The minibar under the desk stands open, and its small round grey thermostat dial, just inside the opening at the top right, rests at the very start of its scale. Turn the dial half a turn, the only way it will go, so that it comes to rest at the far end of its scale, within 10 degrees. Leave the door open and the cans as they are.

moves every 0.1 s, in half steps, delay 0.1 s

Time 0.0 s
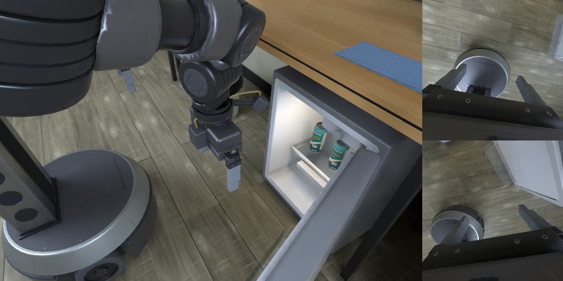C543 R500604341500600500547500412110e473510293 L432603431500600500547500412110e363572457

hold
R500502500 L500502500
R500508500e500510500 L500510500e500510500
R498518501e500520500 L500518500e500520500
R498528501e500530500 L500528500e500530500
R500538500e500536500 L500536500e500538500
R500546500e500544500 L500546500e498544501
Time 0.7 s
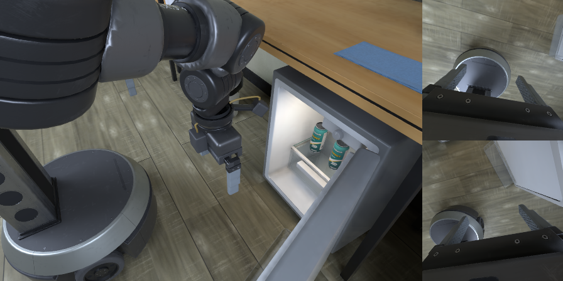C543 R500608341500600500547500412110e473516293 L432608431500600500547500412110e363578457

R500554500e499550503 L500554500e498546501
R500554500e499550503 L500554500e496546502
R500548500e500546500 L500548500e498544501
R500542500e500542500 L498542501e500544500
R500542500e500544500 L498542501e500544500
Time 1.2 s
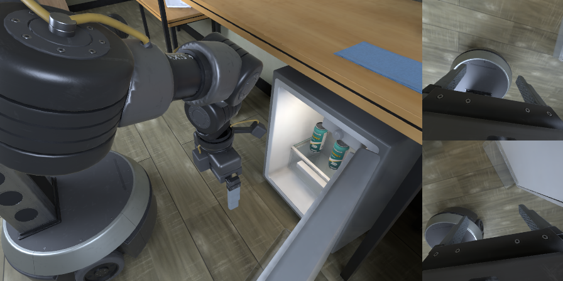C543 R500621341500600500547500412110e472528294 L432621431500600500547500412110e362589458

R501544502e500546500 L500544500e500544500
R501542502e500542500 L500542500e500544500
R500542500e500542500 L500544500e500544500
R500544500e500544500 L500546500e500544500
R500544500e500544500 L500544500e500544500
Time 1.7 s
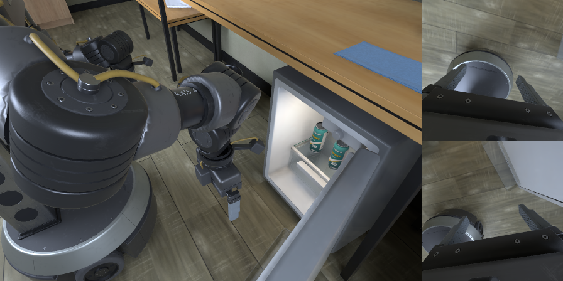C543 R500632341500600500547500412110e472539294 L432632431500600500547500412110e362601458

R500544500e500544500 L500544500e500544500
R500542500e499544498 L500542500e500544500
R500542500e500544500 L500544500e500544500
R500542500e500544500 L500542500e500544500
R500542500e500544500 L500542500e500544500
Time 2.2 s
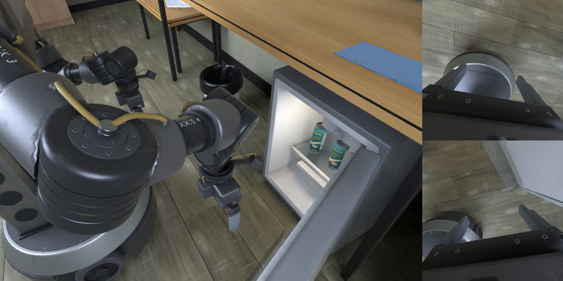C543 R500644341500600500547500412110e472551294 L432644431500600500547500412110e362612458

R500544500e500544500 L500542500e500544500
R500544500e500544500 L500544500e500544500
R500542500e500542500 L500542500e500544500
R500542500e500542500 L500542500e500544500
R500544500e500544500 L500544500e500544500
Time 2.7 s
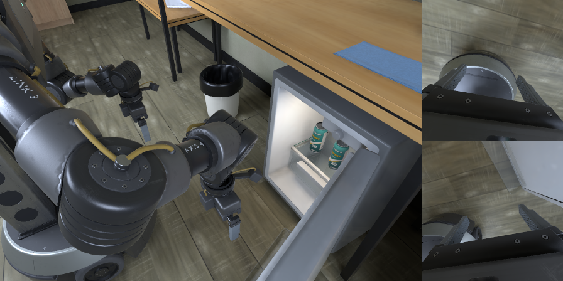C543 R500655341500600500547500412110e472562294 L432654431500600500547500412110e362623458

R500544500e500544500 L500544500e500544500
R498542501e500544500 L498544501e500544500
R498540501e500542500 L498540501e500544500
R500534500e501540497 L500536500e501544497
R500526500e501532497 L500526500e503538496
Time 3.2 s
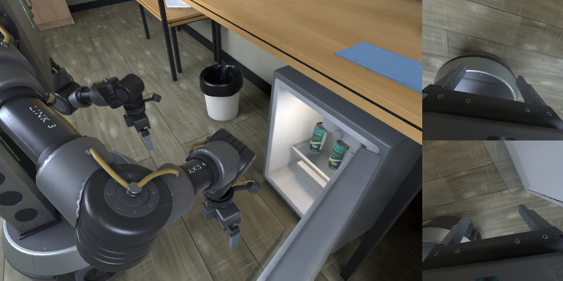C543 R500666341500600500547500412110e473573294 L432665431500600500547500412110e362634457

R500516500e499520498 L500516500e502524499
hold
hold
R501502502500500500496
R509500513504496495500
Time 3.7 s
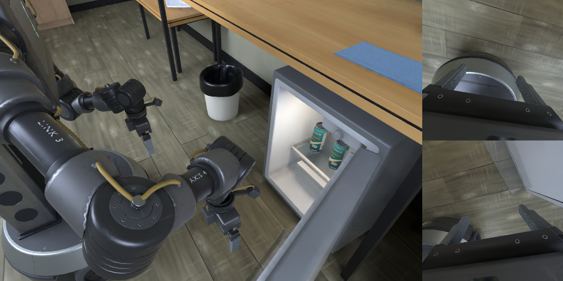C543 R500668341500600500547500412110e473575293 L432668431500600500547500412110e363637457

R518496526510490488491
R531490542515484481500
R544486554519482476491
R549484560522480473500
R548482556523480470492
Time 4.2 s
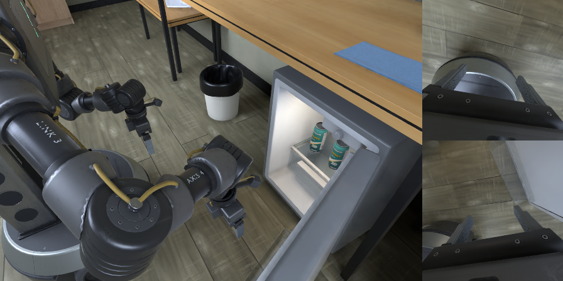C543 R508666350513598512557502418088e471575292 L432668431500600500547500412110e363637457

R548480554522482468500
R550476553521482466491
R550474553520484465500
R550472548520484465492
R548472545517486464500
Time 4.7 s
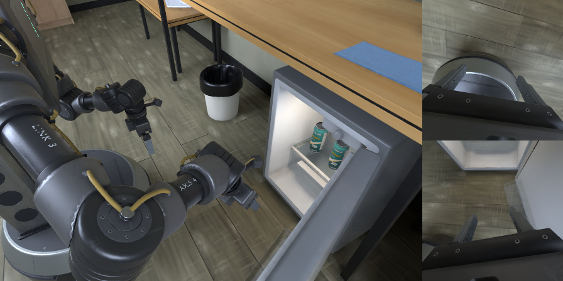C543 R520661364536588532569498428065e468576289 L432668431500600500547500412110e363637457

R549470542516488462491
R548468540515488460500
R550468535514490461492
R551468532513492459500
R550466530513494459500e496524509
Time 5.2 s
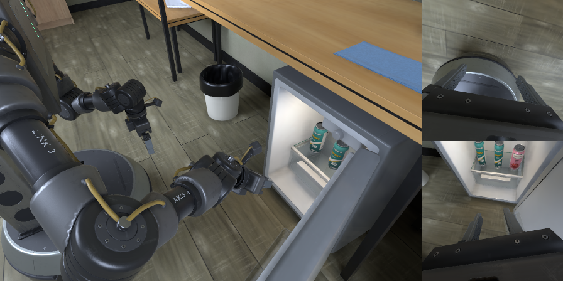C543 R533653374557567547574483435046e466581289 L432668431500600500547500412110e363637457

R547466525510496459500
R548464522507496458500
R548466518507498458500
R549466515505500459500
R547468512504502460500
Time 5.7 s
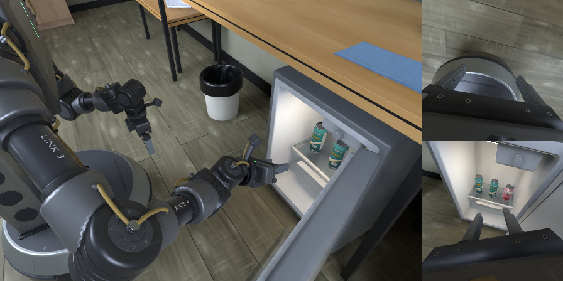C543 R545644380575540554566462435046e465589294 L432668431500600500547500412110e363638457

R545466508503504458500
R546468505500506457500
R544470502499508460500
R536474499498508465500
R526478498499508471500
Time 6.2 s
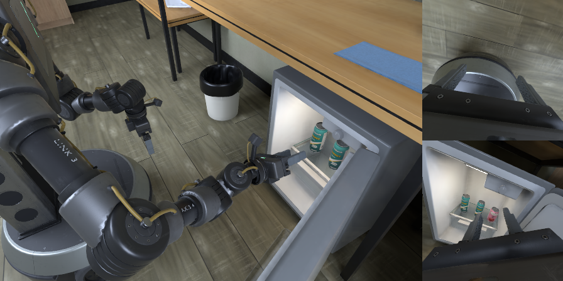C543 R557636381586511550547442433046e465599303 L432668431500600500547500412110e363638457

R519484497499506480500
R512492498499504489500
R506496499499502494500
hold
R500498500
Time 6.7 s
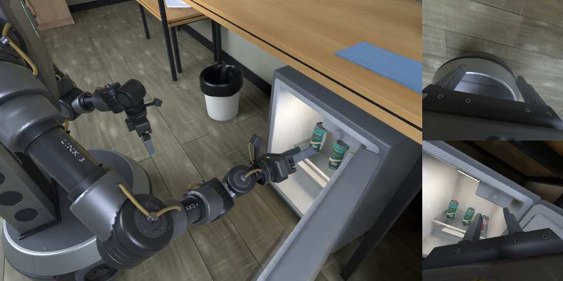C543 R560634381588500547536436432046e465602306 L432668431500600500547500412110e363638457

hold
hold
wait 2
R515500508
R534500518
R555498528e529502546
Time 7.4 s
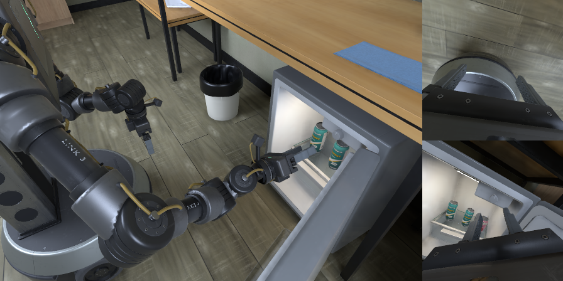C543 R564633382588500547536436432046e466603309 L432668431500600500547500412110e363638457

R564498532e534500557
R570496535
R570498535
R561498531
R551498528
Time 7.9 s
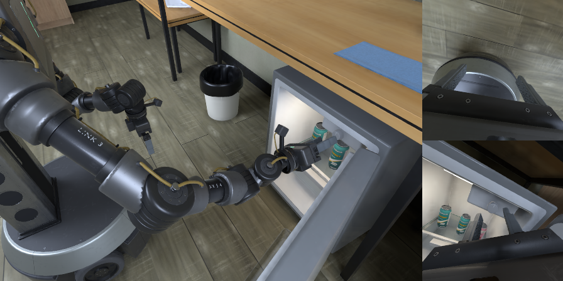C543 R581633391588500547536436432046e475603326 L432668431500600500547500412110e363637457

R536500522
R525500514500500500476
R515500508
R509498504
hold
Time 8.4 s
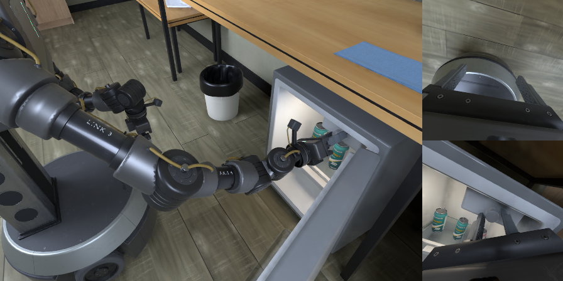C543 R587633394588500548536436432029e477603334 L432668431500600500547500412110e363637457

hold
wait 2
R502498499522502511490
R502498499547502525500
R502498499572502539500
R502498499589502548500
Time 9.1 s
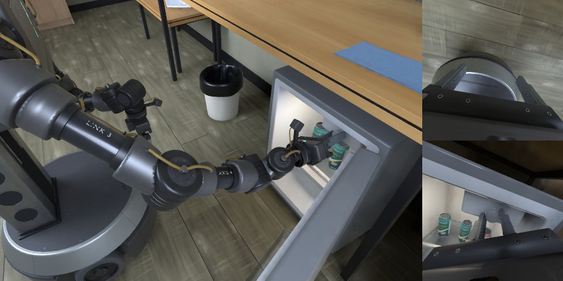C543 R587633394588500547543456421029e476605334 L432668431500600500547500412110e363637457

R503500501599502554500e486518507
R503500501601502555500
R503500501601502555500
R503500501601502555500
R503500501601502555500
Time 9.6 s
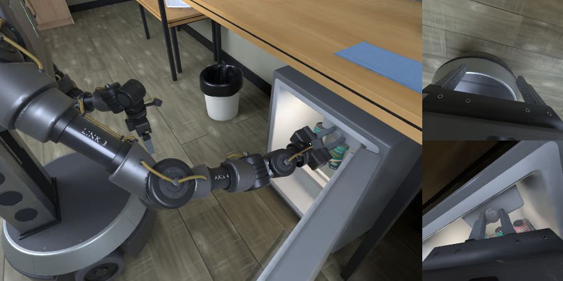C543 R587633394588501548541551424029e471610336 L432668431500600500547500412110e363637457

R503500501601502555500
R501498502602502557500e487516518
R501498502600502558500
R501498502599502556500
R501498502599500556500
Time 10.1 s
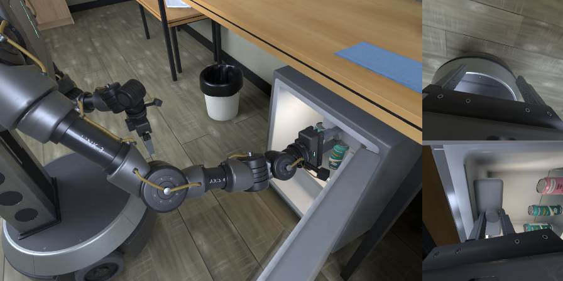C543 R587633394588500548501600499029e467615341 L432668431500600500547500412110e363637457

R501498502593500553500
R501498502583500547500
R501498502562500535500
R501498502543500525500
R501498502523500513500
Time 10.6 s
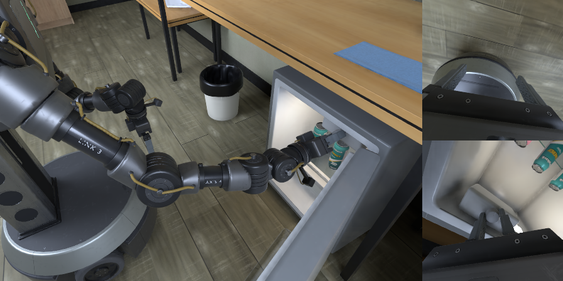C543 R587633394588500548466570563029e465618348 L432668431500600500547500412110e363637457

hold
hold
R503498501500500500517
hold
hold
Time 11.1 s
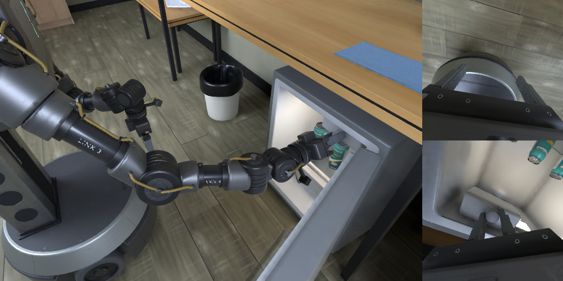C543 R587633394588500548463564568039e465618348 L432668431500600500547500412110e363637457

R500500500
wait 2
R497500499
R491500496
R482500491
R463500481e462528466
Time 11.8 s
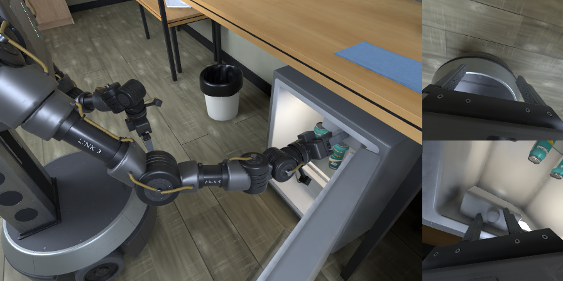C543 R586633393588500548463564567046e463619347 L432668431500600500547500412110e363637457

R441500470
R421500458
R411498452
R418498455
R437498465e433526476
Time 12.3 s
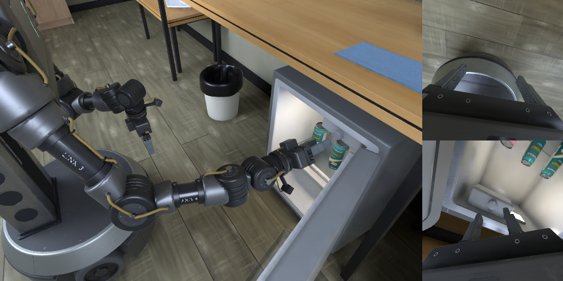C543 R568633384588501548463564567046e444629334 L432668431500600500547500412110e363638457

R459500478e456516494
R476500488e474510498
Re491504496
hold
hold
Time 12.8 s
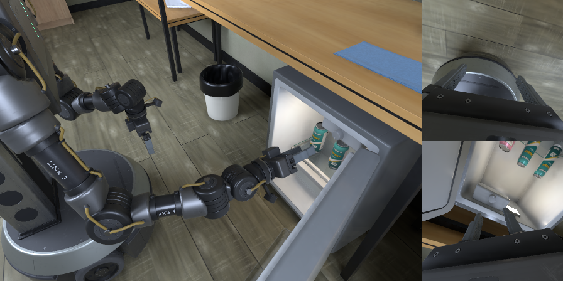C543 R560633380588500548463564567046e438632333 L432668431500600500547500412110e363638457

R500500500
hold
hold
hold
hold
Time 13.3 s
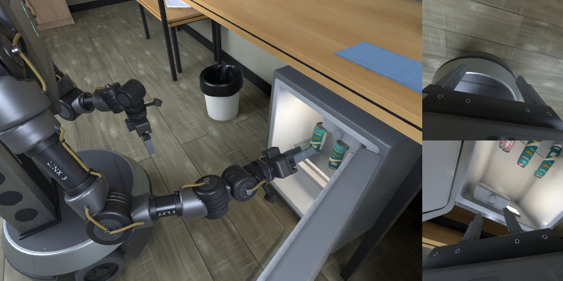C543 R561633380588500548463564567046e438632333 L432668431500600500547500412110e363638457

hold
hold
hold
hold
hold
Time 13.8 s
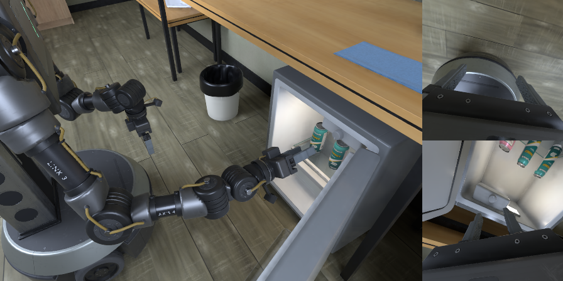C543 R561633380588500548463564567046e438632333 L432668431500600500547500412110e363638457

done
